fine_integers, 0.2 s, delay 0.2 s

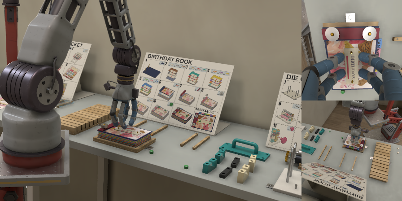R 580 309 72, 0 0 -100, 65 76 0, 26, tips 18 -21 146, 18 21 146, -18 21 146, -18 -21 146. Base. Camera 376 -1099 557, 20 94 -27, 98 -19 6
57988,30886,7226,-10790,-29488,-41,2566,1834,-2084,14646,1842,2082,14633,-1842,2100,14643,-1842,-2076,14649,0,0,0

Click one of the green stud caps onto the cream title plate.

58009,30907,8806,-10764,-29490,-43,2804,1834,-2284,14746,1842,2283,14733,-1842,2300,14743,-1842,-2276,14749,2,0,-1
